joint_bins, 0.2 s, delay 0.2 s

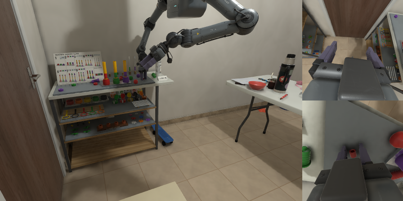R joints 24 56 -85 92 -33 -32 -21, 239 -329 848, 0 0 -100, 79 61 0, 40. L joints -47 42 -2 135 10 -38 36, 357 321 1124, 78 0 -62, 0 -100 0, 94. Torso joints 692. Base. Camera 539 1242 1326, -21 -89 -41, -97 23 0

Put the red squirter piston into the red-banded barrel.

128 128 128 128 128 128 128 0 128 128 128 128 128 128 128 255 128 128 128 128
